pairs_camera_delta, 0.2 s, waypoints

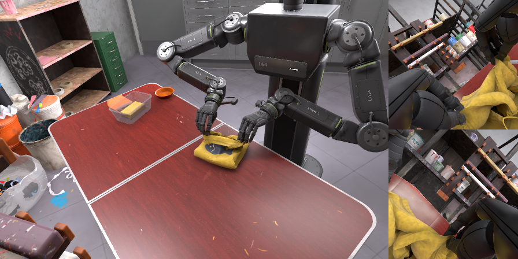R 50 9 896, -13 99 1, -33 -3 -94, 0, tips 10 40 102, 18 48 106, 1 48 106, -11 40 103, -23 42 92. L 164 30 854, -42 88 21, 69 17 70, 0, tips 13 -31 105, 18 -44 106, 3 -42 107, -11 -39 102, -23 -40 92. Base. Camera 619, -10 -79 -60

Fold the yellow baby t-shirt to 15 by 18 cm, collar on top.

R: position x=+3 y=+6 z=+10 rotation rx=-1.0 ry=-0.1 rz=+0.3 thumb thumb_x=+7 thumb_y=+28 thumb_z=-18 index index_x=-1 index_y=-21 index_z=-11 middle middle_x=+3 middle_y=-13 middle_z=-7 ring ring_x=+0 ring_y=+0 ring_z=+0 little little_x=+0 little_y=+0 little_z=+0 | L: position x=+3 y=+6 z=+9 rotation rx=-0.5 ry=-0.5 rz=+0.7 thumb thumb_x=+5 thumb_y=-38 thumb_z=-23 index index_x=-3 index_y=+24 index_z=-13 middle middle_x=+1 middle_y=+15 middle_z=-9 ring ring_x=+0 ring_y=+0 ring_z=+0 little little_x=+0 little_y=+0 little_z=+0
